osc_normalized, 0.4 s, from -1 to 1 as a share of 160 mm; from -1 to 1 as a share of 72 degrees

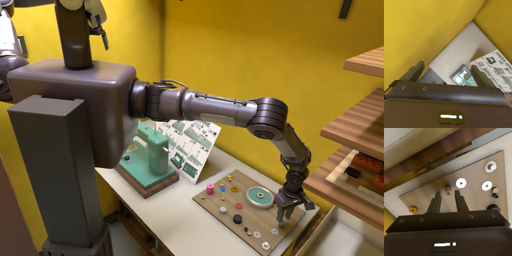R 131 -695 66, 0 0 -100, -51 86 0, 31. L 601 213 554, 39 -1 -92, -1 -100 0, 110. Base. Camera -601 -372 822, 87 7 -48, 11 -99 6

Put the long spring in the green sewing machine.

[-0.002, -0.002, -0.060, 0.000, 0.000, 0.000, 0.43, 0.000, 0.000, 0.000, 0.000, 0.000, 0.000, -1.00, 0.000, 0.000, 0.000]
